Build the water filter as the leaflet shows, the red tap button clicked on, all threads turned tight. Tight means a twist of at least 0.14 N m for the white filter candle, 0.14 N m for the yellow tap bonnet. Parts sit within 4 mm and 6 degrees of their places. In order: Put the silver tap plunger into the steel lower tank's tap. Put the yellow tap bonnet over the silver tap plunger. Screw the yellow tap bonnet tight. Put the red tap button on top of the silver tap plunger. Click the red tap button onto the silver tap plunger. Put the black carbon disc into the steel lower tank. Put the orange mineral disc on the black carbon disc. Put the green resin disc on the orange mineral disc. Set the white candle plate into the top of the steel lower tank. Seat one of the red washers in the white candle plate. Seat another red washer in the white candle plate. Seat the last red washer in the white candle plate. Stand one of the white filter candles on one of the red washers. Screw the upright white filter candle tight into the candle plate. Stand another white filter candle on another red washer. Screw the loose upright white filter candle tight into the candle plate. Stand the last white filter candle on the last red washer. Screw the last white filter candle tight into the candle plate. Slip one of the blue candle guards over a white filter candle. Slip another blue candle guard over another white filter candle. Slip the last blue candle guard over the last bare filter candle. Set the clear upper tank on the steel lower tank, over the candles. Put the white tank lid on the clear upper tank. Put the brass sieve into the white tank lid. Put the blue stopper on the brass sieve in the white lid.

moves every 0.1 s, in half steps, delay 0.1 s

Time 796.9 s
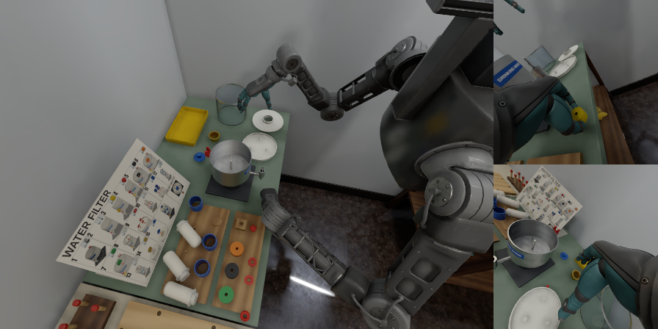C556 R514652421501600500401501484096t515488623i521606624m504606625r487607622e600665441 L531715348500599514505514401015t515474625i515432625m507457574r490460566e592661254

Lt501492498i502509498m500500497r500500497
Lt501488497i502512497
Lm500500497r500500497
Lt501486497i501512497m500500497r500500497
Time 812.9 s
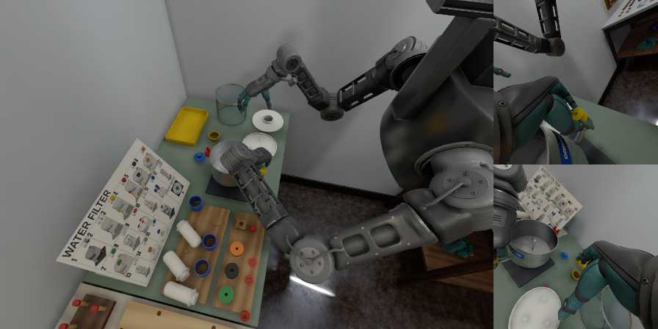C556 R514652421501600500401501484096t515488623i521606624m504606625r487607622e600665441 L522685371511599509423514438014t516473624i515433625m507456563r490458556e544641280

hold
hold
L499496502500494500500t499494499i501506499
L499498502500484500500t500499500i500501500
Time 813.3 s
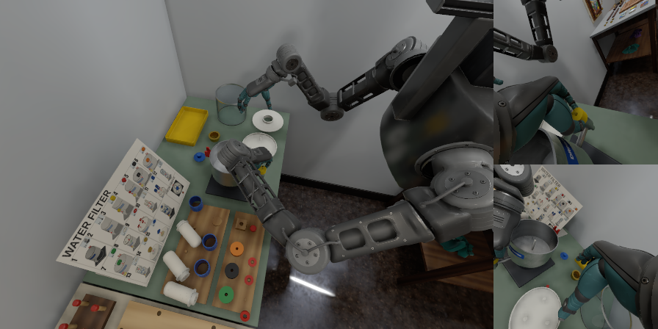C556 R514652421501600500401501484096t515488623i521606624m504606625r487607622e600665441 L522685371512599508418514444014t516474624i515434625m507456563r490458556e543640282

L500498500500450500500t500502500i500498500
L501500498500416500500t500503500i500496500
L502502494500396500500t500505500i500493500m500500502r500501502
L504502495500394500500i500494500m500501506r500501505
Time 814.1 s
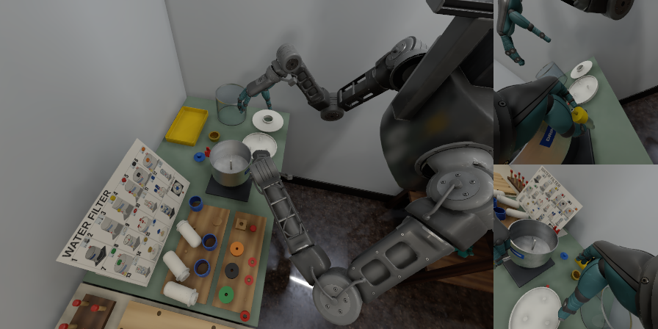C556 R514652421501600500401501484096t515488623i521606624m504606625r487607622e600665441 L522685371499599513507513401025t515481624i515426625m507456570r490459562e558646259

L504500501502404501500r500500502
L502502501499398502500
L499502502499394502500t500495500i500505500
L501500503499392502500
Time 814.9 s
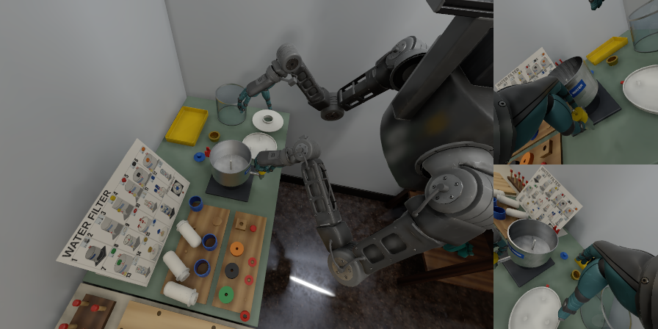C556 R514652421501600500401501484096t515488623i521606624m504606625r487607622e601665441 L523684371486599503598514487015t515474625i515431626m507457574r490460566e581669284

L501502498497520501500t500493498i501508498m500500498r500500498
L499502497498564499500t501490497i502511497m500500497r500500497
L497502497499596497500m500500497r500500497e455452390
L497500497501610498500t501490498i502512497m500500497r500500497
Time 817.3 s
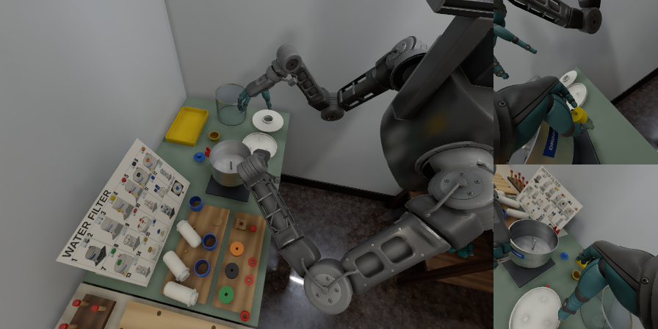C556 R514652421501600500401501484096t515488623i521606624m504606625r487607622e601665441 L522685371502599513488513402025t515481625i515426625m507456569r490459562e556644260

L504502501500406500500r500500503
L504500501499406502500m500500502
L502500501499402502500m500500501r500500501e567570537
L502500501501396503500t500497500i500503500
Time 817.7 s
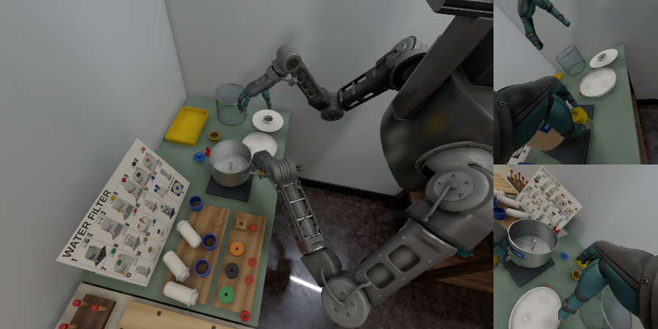C556 R514652421501600500401501484096t515488623i521606624m504606625r487607622e601665441 L523685371494599511551513415025t515481625i515425625m506457573r490460565e569656261

L502502501499392502500t500494500i500505500
L501502503499392502500i500505500
L503500503499412502500t500495500i500505500
L504500501497438501500t500498500i500505500
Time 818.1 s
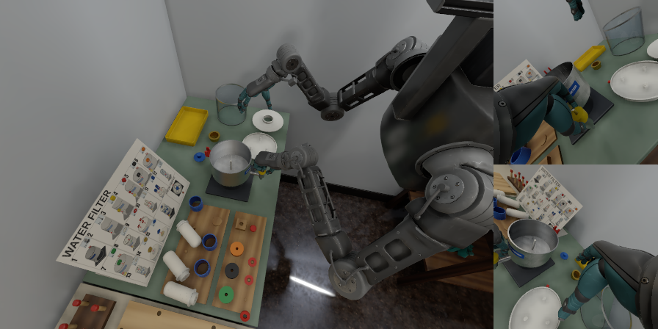C556 R514652421501600500401501484096t515488623i521606624m504606625r487607622e600665441 L523685371487599505595514472018t515476625i516430626m506457574r490460566e581669281

L503502499498470499500t500495499i500505499
L500502500498496499500t500491498i500509498m500500497r500500498e494500504
L499502497498538499500t500488497i501511497r500500497e478484453
L497500497498580499500t501490497m500500497
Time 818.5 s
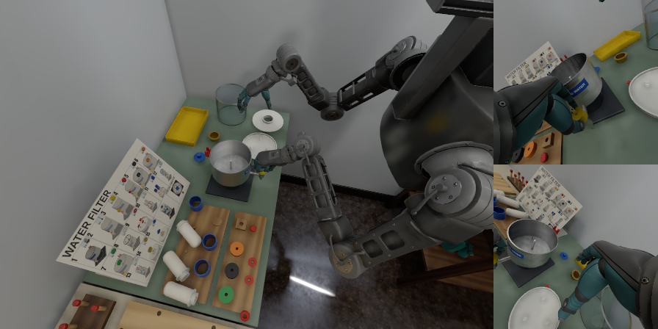C556 R514652421501600500401501484096t515488623i521606624m504606625r487607622e600665441 L523685372486599502598514487014t515473624i515432625m506457572r490460565e580669282

L498500495500606500500t501489497i502512497m500500497r500500497
L497500497500610500500m500500497r500500497
L498500499500606500500m500500497
L497498501501602498500t499489498m500500497r500500497
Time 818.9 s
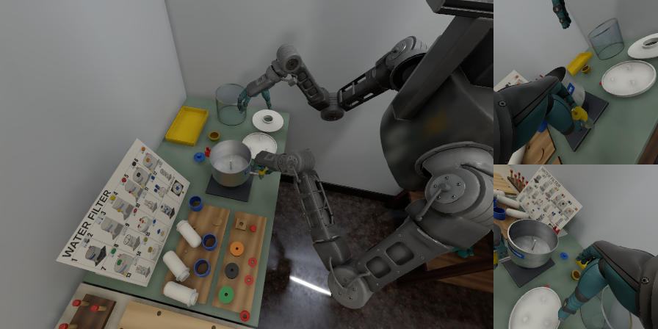C556 R514652421501600500401501484096t515488623i521606624m504606625r487607622e601665441 L523685371491599509565513426013t516473624i515433625m506457568r490460561e569657262

L498498499503598497500
L496498500503596497500m500500497r500499497
L496498500501594498500
L497498503501600498500
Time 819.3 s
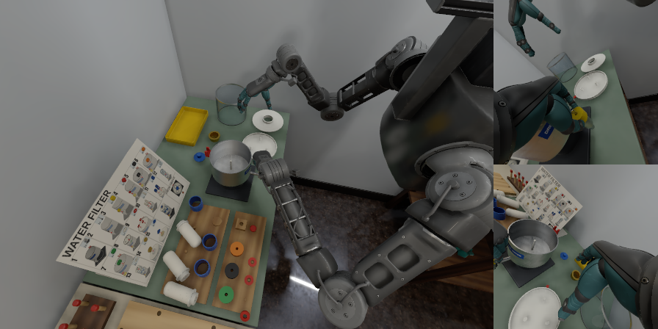C556 R514652421501600500401501484096t515488623i521606624m504606625r487607622e601665441 L523685371500599513504513401013t515473624i515433625m506457565r490459558e556645260

L497498503503606499500m500499498r500499499
L499498504503610499500
L500496504501612498500
L500496504501584498500
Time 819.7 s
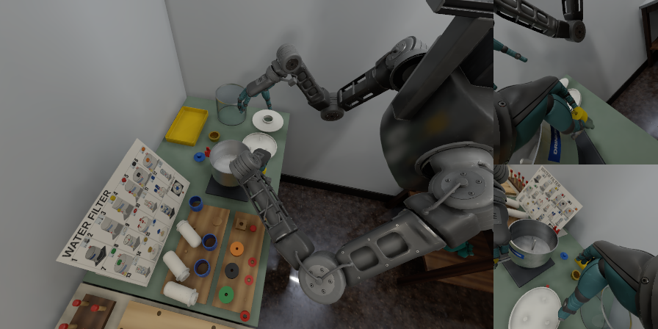C556 R514652421501600500401501484096t515488623i521606624m504606625r487607622e600665441 L522685371507599511444513418013t515473625i515433625m506456563r490458556e548642271

L500496504501540498500
hold
L502496501500502500500
Lt500489497i502510498m500499500r500499499
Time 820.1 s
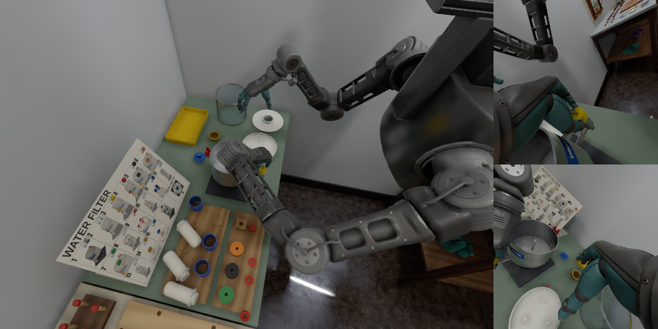C556 R514652421501600500401501484096t515488623i521606624m504606625r487607622e600665441 L522685371512599508418514444014t516473625i515433625m506456563r490458556e542639283

L501498503500496500500t500495499i501504499
L501498503500490500500t500501500i500499500m500501500r500501500
L500500500500460500500t500502500i499497500m500501500r500501501
L501502498500424500500t500504500i499495500
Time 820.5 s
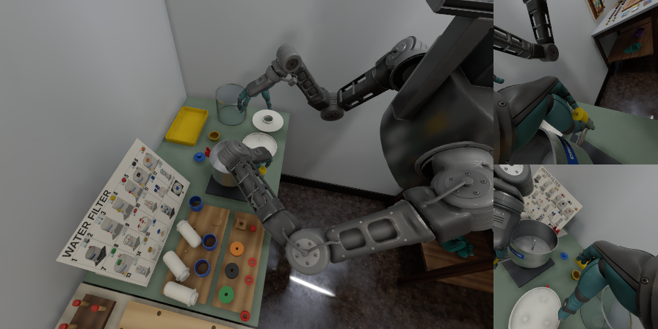C556 R514652421501600500401501484096t515488623i521606624m504606625r487607622e600665441 L522685371511599508420514442016t516475625i516433625m506455563r490457556e543640282

L502502494500400500500t500506499i500494500m500501504r500501503
L504502495500394500500m500501507r500501505
L503500499502398501500t500502500m500500508r500502506e559520426
L502500501502402501500i500499500m500500506r500501506e564534452
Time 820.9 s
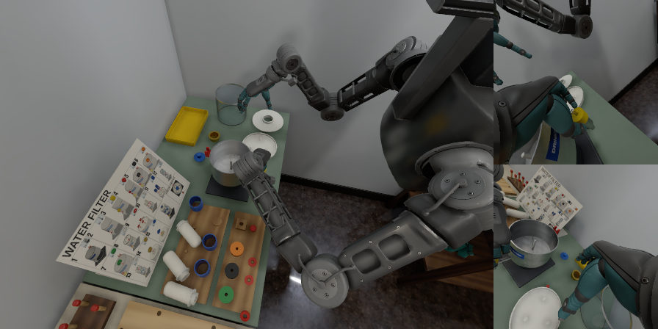C556 R514652421501600500401501484096t515488623i521606624m504606625r487607622e601665441 L522685371503599513478513403025t515481624i515427625m506457568r490459560e555644262

L503500499500404500500m500500504
L504502500500404500500m500500503r500500503e563552497
L502502501499402502500
L503502503502398501500
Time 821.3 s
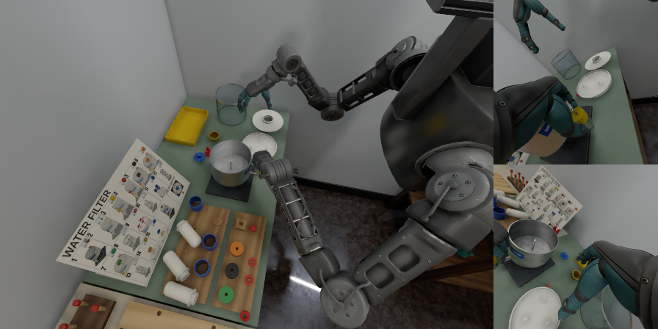C556 R514652421501600500401501484096t515488623i521606624m504606625r487607622e600665441 L523685371494599512543513411025t515481625i515426625m506457573r490460565e568655260

L501500503501394503500t500494500i500505500
L502500501499392502500
L501500503498398499500t500494500i500505500
L503502503498422499500t500495500i500505500
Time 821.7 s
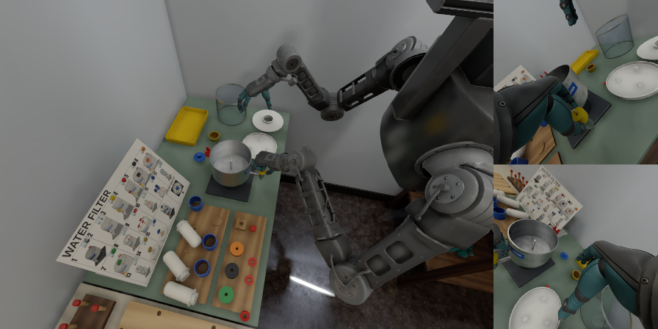C556 R514652421501600500401501484096t515488623i521606624m504606625r487607622e600665441 L523685371487599506592514463018t515476625i515430625m506457574r490460566e581668279

L502502501497452501500t500496499i500503499
L501502498497484501500t500493498i500507498m500500498r500499498
L501502498498516499500t501489497i501510497m500500497r500500497
L498502499498562499500m500500497r500500497e470476428
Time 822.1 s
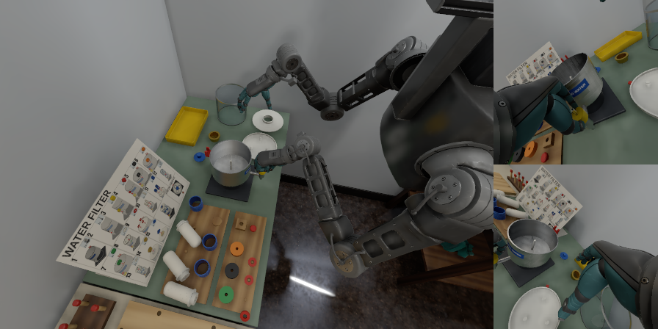C556 R514652421501600500401501484096t515488623i521606624m504606625r487607622e600665441 L523685371486599502598514489014t515473624i515432625m506457573r490460565e583670284

L497502497498596499500t501489498i502511498m500500497r500500497
L497500497500610500500m500500497r500500497
L498500499501608498500m500500497r500500497
L498500499501602498500m500500497r500500497
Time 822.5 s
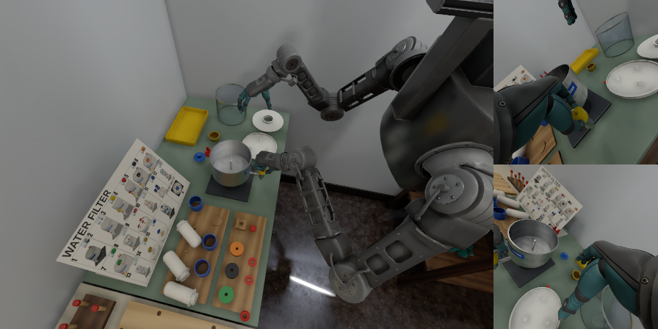C556 R514652421501600500401501484096t515488623i521606624m504606625r487607622e600665441 L523685371489599508578514439013t516473624i516433625m506457569r490460561e575663268

L498500499501598498500
L497500501501596498500m500500497r500499498
L496500500501596498500
L497500501501598496500
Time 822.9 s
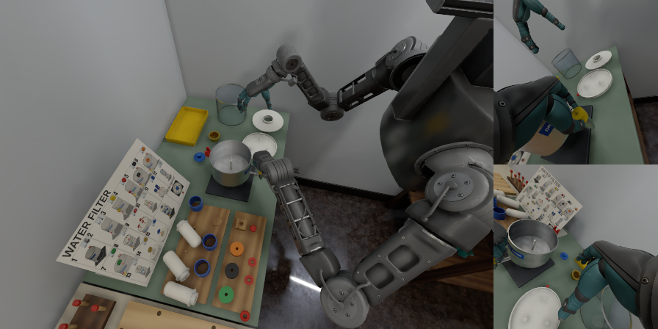C556 R514652421501600500401501484096t515488623i521606624m504606625r487607622e600665441 L522685371498599513512513402013t516473625i516433625m506457565r490459558e558646259

L497500503501604496500m500499498r500499498
L499498504501612498500
L500498504501614498500
L500498504501598498500
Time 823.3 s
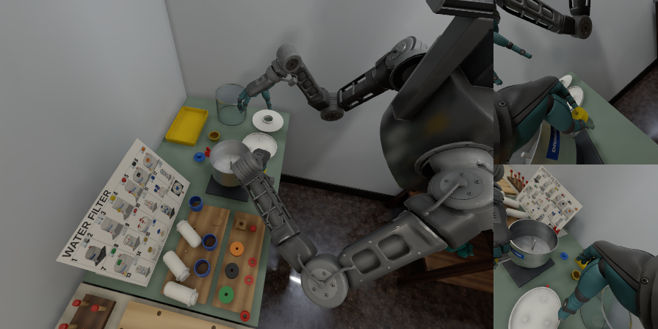C556 R514652421501600500401501484096t515488623i521606624m504606625r487607622e600665441 L522685371508599511442514420014t516473625i516433625m506456563r490458556e546642275

L501498503501558498500
L502498501500518500500t499493498i500506498r500499500
L502500501499494502500t499499500i500501500r500499500
L502500501499474502500t500501500i500498500r500501500
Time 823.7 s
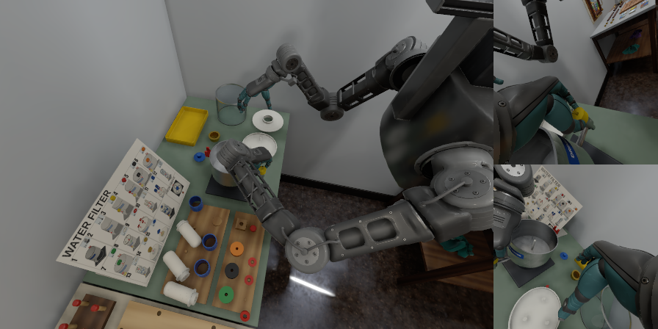C556 R514652421501600500401501484096t515488623i521606624m504606625r487607622e600665441 L522685371512599508419514444015t516474625i515433625m506456563r490457556e543640282

L503500499500438500500t500503500i500496500r500501500
L501502496500408500500t500507499i500492500m500500502r500501502
L502504494500394500500t500507499i500494500m500501506r500501505
L503500497500394500500t499504500i500497500m500502507r500502506
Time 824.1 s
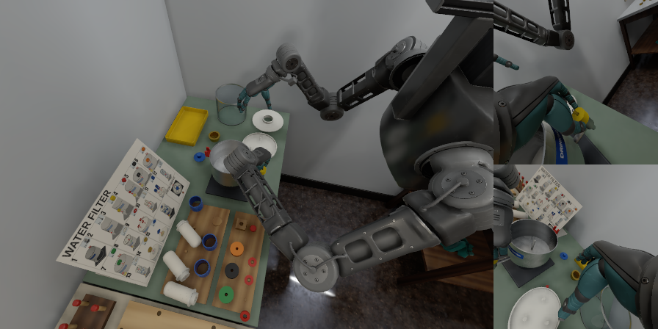C556 R514652421501600500401501484096t515488623i521606624m504606625r487607622e600665441 L522685371506599512453513413023t516479625i515427625m506456564r490458557e551644267

L502500501500400500500m500501507r500501506
L502500501502406501500t499499500m500500505r500500505
L504502501502408501500
L504500501502406501500m500499502r500500502e559556508
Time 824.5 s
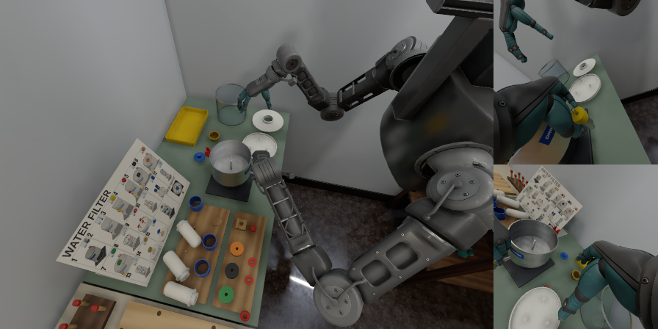C556 R514652421501600500401501484096t515488623i521606624m504606625r487607622e600665441 L522685371497599513520513403025t515482625i515425625m506457573r490460564e561648257

L504500501500402500500
L502500501499396502500t500498500i500502500
L501500503499392502500t500495500i500505500
L501500503499392502500
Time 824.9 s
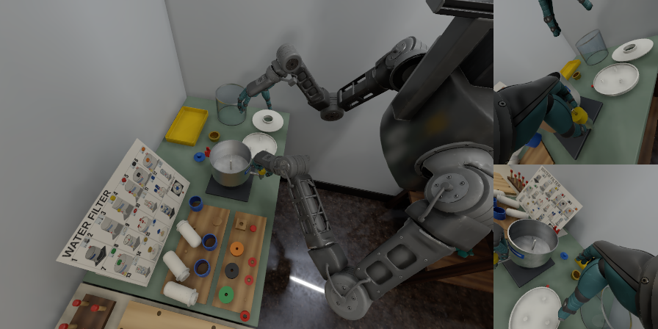C556 R514652421501600500401501484096t515488623i521606624m504606625r487607622e600665441 L523685371489599509578514439024t515480624i515427625m506456574r490460566e574662269

L501500503500410500500t500495500i500505500
L502502501498436499500t500496500i500505500
Lt500496500
L501502498497498501500t500498499i500503499
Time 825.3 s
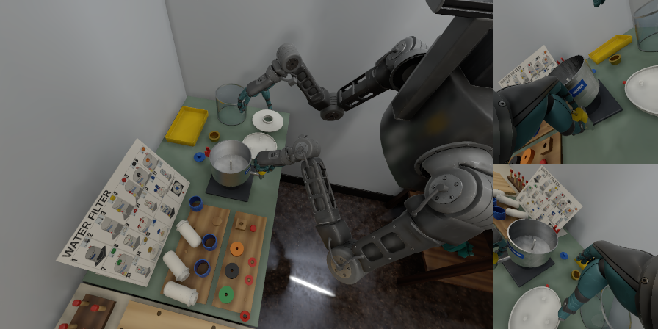C556 R514652421501600500401501484096t515488623i521606624m504606625r487607622e600665441 L523685371486599503599514490016t515475625i516432626m506456574r490460566e580669284

L501502498497538501500t501494498i501507498m500500498r500500499
L499502497498580499500t501490497i501511497m500500497r500500497e466462407
L497500497500604500500m500500497
L497500497501610498500m500500497r500500497
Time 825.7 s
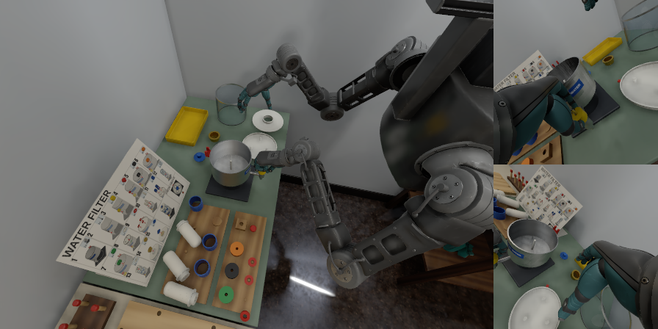C556 R514652421501600500401501484096t515488623i521606624m504606625r487607622e601665441 L523685371488599506589514455014t516473624i515433625m506456572r490460564e574663270

L498500499501606498500t499491498m500500497r500500497
L496498499501598498500m500500497
L496498499501594498500m500500497r500500497
L496498500501592498500
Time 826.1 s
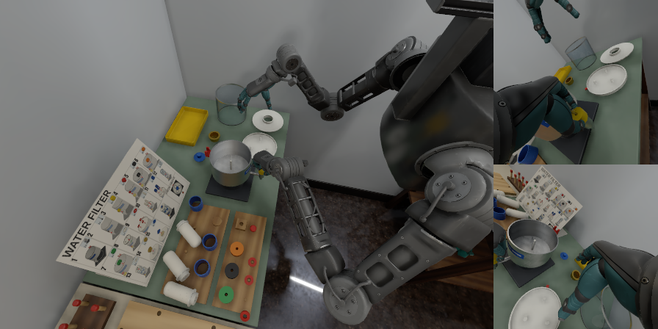C556 R514652421501600500401501484096t515488623i521606624m504606625r487607622e601665441 L523685371494599511544513411014t516473624i515433625m507456568r490460561e565651259

L496498500503590499500t499491498i502511497m500500497r500499497
L496498500503596499500
L497498503501604498500m500500497
L497496503501610498500m500499498r499499499
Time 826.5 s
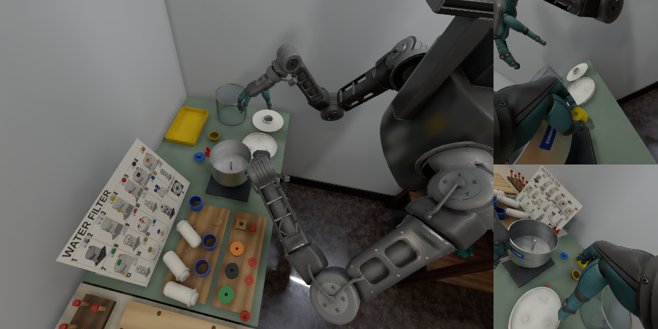C556 R514652421501600500401501484096t515488623i521606624m504606625r487607622e600665441 L522686371503599513473513405014t516473624i516433625m507456565r490459557e550642265

L499496504501612498500
L499496504501590498500
L499496504501548498500r500499499
L499496502500516500500
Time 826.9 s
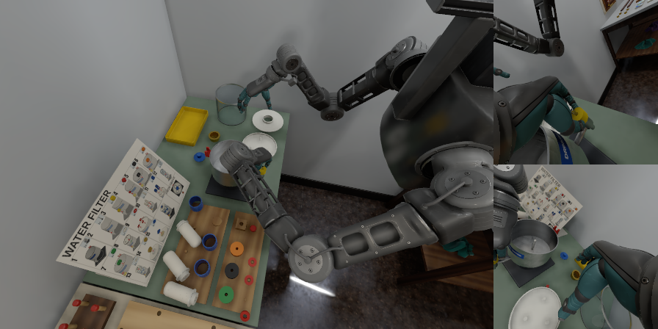C556 R514652421501600500401501484096t515488623i521606624m504606625r487607622e600665441 L522685371511599509420514442014t516474624i516434625m507455563r489458556e542639282

hold
hold
L499498502498494499500t499495499i500505499
L500500500500482500500t500499500i500499500
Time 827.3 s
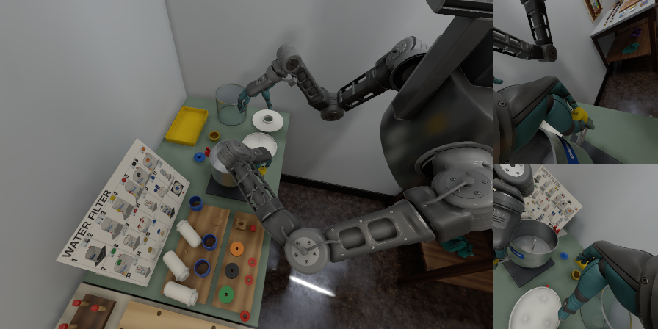C556 R514652421501600500401501484096t515488623i521606624m504606625r487607622e600665441 L522685371511599508418514444014t516474624i516434625m507455563r490457556e542638282

L500502500500450500500t500502500i500498500
L501502498500416500500t500504500i500496500
L503502497500398500500t500505500i500496500
L504502495502394501500t500503500
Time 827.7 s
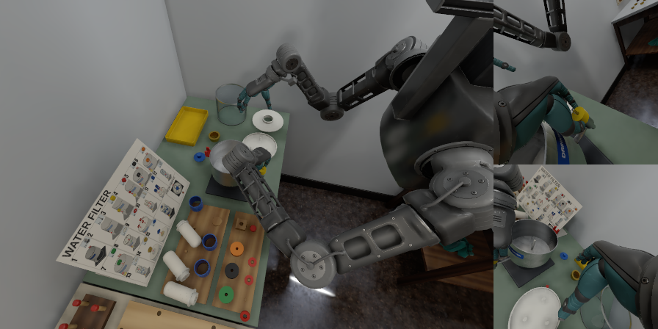C556 R514652421501600500401501484096t515488623i521606624m504606625r487607622e600665441 L522686371507599511448513415020t516477624i516430625m507455563r490457556e549642268

L503502499502398501500t500502500i500498500m500501503r500501503e563528432
L503500499502404501500i500498500m500501507r500501505
L504500501500406500500t500501500m500502507r500501505e559542480
L504502501500408500500m500500506r500501506
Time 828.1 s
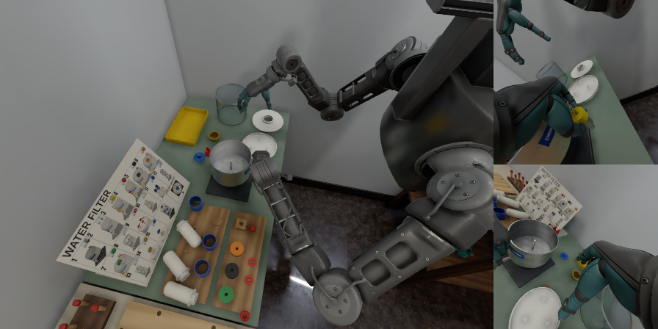C556 R514652421501600500401501484096t515488623i521606624m504606625r487607622e600665441 L522686371499599513508513401023t516479624i516427625m507456566r490458558e558646259

L504502501502404501500m500500504r500501505
L502502501502398501500m500500503r500501504
L502500501500392500500t499495500i499504500m500500502
L501502503498392499500
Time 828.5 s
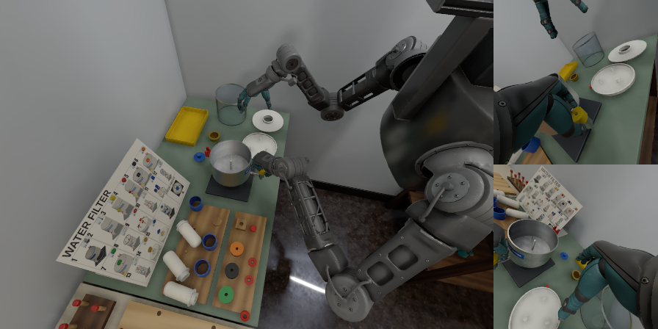C556 R514652421501600500401501484096t515488623i521606624m504606625r487607622e601665441 L523686371490599510574514435023t516480624i516427625m507457573r490459565e574662268

L503502503497404501500i500504500
L504502501497428501500t500501500i500505500
L502500501497458501500
L500502500498488499500t501497500
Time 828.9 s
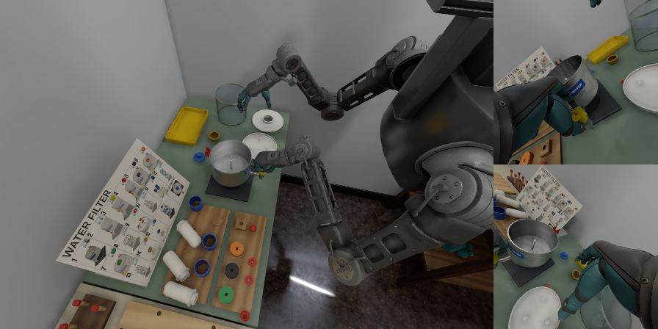C556 R514652421501600500401501484096t515488623i521606624m504606625r487607622e601665441 L523685371486599503598514488017t515476624i515432625m507457574r490460566e581670285

L501502498498526499500t501492499i501506499m500500498r500500498
L499504497498570499500t501488497i502510497m500500497r500500497e470472417
L498502495498600499500t501490498m500500497
L497500497500610500500t500489498i501511497m500500497r500500497
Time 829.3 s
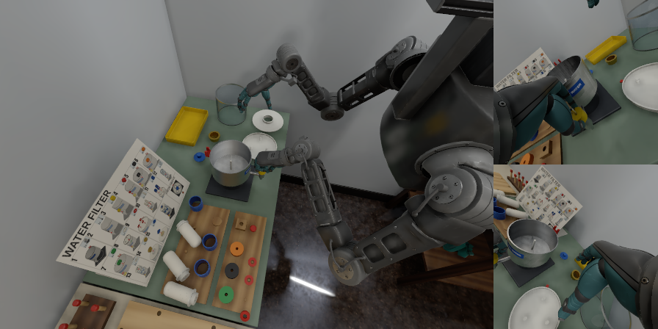C556 R514652421501600500401501484096t515488623i521606624m504606625r487607622e601665441 L523686371487599505591514461014t516473624i515433625m507457571r490460563e576665272

L498500499501606498500m500500497r500500497
L498500499501600498500t497490498m500500497
L497500501501596498500t495490498m500500497r500499497
L497500501503592499500
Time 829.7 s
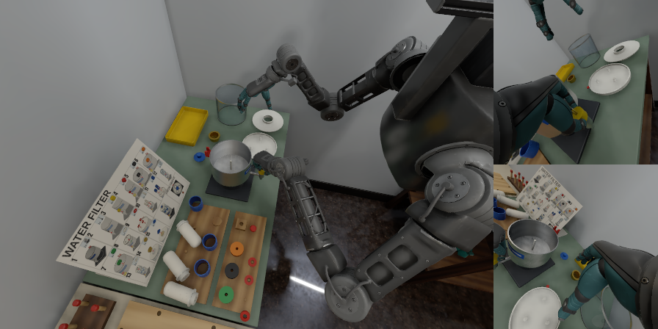C556 R514652421501600500401501484096t515488623i521606624m504606625r487607622e600665441 L523686371494599511542513410013t520473624i515432625m507457568r490460560e563650258

L496500500503592499500t492491498i502513497m500500497r500499497
L490500498500594500500
L487498499500602500500
L489498502503608499500t488493497m500499498r500499499
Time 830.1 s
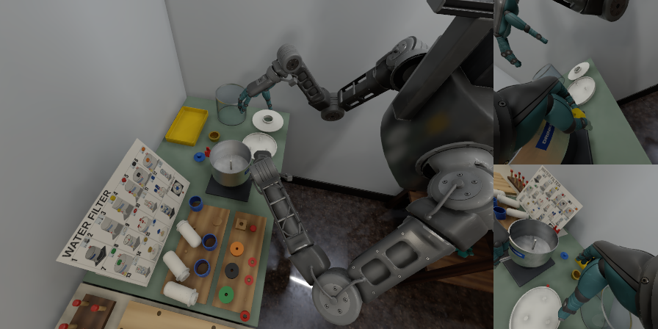C556 R514652421501600500401501484096t515488623i521606624m504606625r487607622e601665441 L524686371503599512479513403011t523471624i515434625m507457565r490458557e552643264

L485496505503612499500
L488494508502602501500
L493494508502562501500
L493494506502524501500
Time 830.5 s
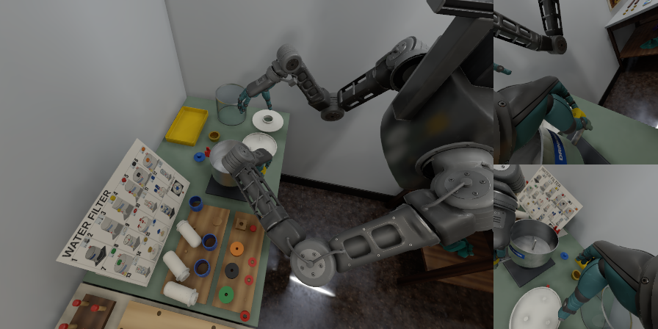C556 R514652421501600500401501484096t515488623i521606624m504606625r487607622e600665441 L523686371511599509424514436011t523470623i515434625m507456563r490457556e544640279

hold
hold
Lt492495499i502507498
Lt498499500i500502500
Lt500502500i500498500
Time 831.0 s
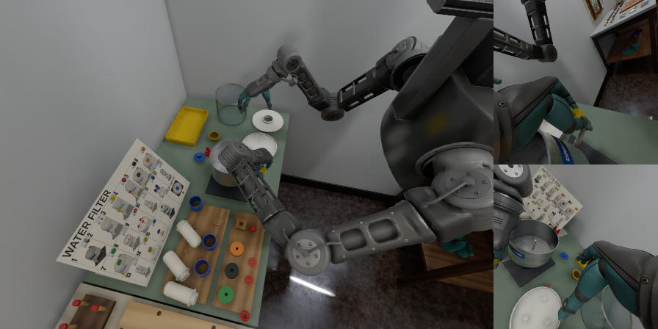C556 R514652421501600500401501484096t515488623i521606624m504606625r487607622e600665441 L523686370512599508418514444010t524470623i515434625m507456563r490457556e542639282

Lt499504500i500497500
Lt497507500i500493499m500500501r500500501
Lt492508501i500493500m500501505r500501505
Lt492507501i500495500m500500506
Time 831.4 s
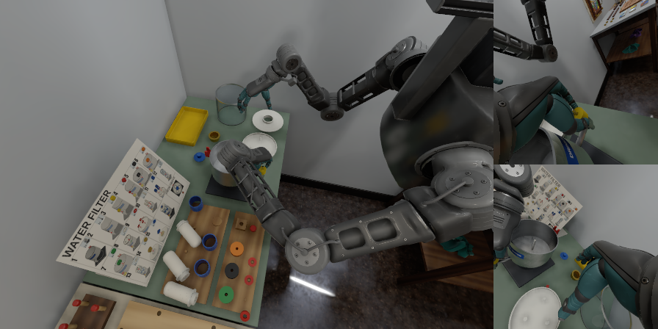C556 R514652421501600500401501484096t515488623i521606624m504606625r487607622e600665441 L522685371511599508418514444019t524476624i515428625m507456564r490457557e542639283

Lt493503500i500499500m499500506r500501505
Lm499500506r500501505
Lt498500500m500501505
Lm500500502r500501503
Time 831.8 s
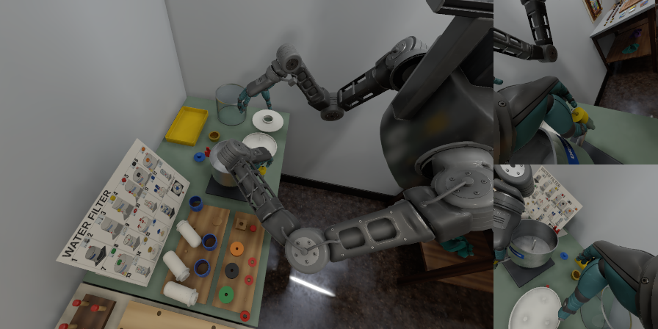C556 R514652421501600500401501484096t515488623i521606624m504606625r487607622e600665441 L522685371511599508418514445024t516480624i515426625m506456572r490459564e542639283

Lm500500502
hold
L500502500498498499500m500500501
L499504497498494499500
L498506495498480499500
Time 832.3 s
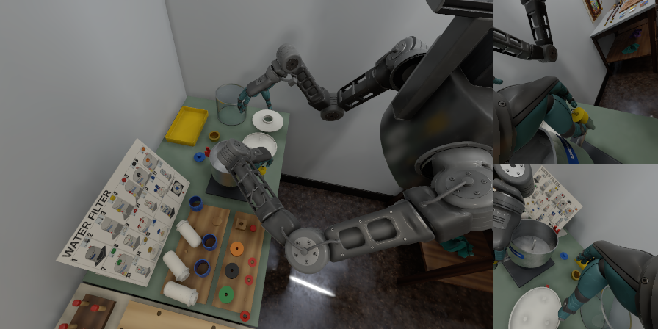C556 R514652421501600500401501484096t515488623i521606624m504606625r487607622e600665441 L522686371512599508419514444025t515481624i515426625m506457574r490460566e542639282

L500506496497450501500
L501504496499426502500t500495500i500504500
L501502496499414502500
L501500496502418501500i500504500
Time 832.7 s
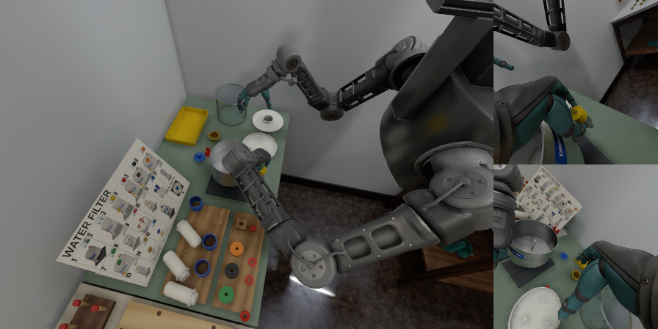C556 R514652421501600500401501484096t515488623i521606624m504606625r487607622e600665441 L522687371508599509439513422023t515480624i515427625m506457574r490460566e547641274

L503498499502434501500t500496500i500499500
L500498500502458501500
L500500500500486500500t500496500
L499500502500516500500t500498500i500504500
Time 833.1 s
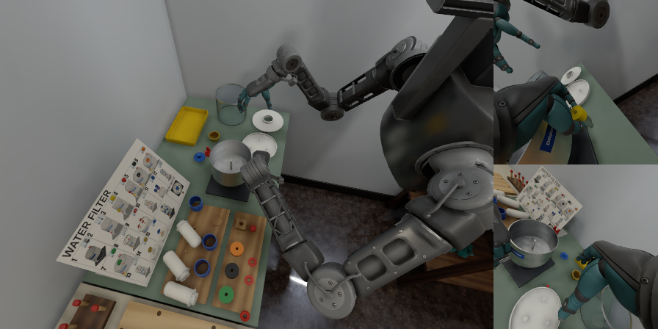C556 R514652421501600500401501484096t515488623i521606624m504606625r487607622e600665441 L522686371502599513483513402017t515474624i515427625m506457574r490460566e554643262

L499502502498558499500t500493498i501511498m500500497r500499498
L499500504501590498500t501487496i502517496r500500497
L499498504501606498500t501485495i503518495m500500497
L501498503501596498500t498484495i503518495m500500497r500500497
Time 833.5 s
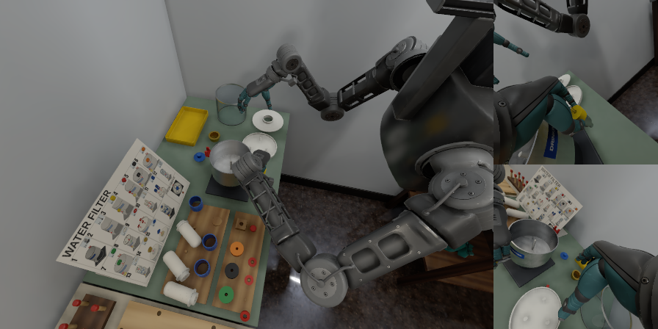C556 R514652421501600500401501484096t515488623i521606624m504606625r487607622e600665441 L522687371508599510442513419013t519472624i515430625m506457572r490460563e546641275

L499496502501558498500i502517496m500500497r500500497
Lt495485496m500500497
L500498500500504500500m500500497r500499497
hold
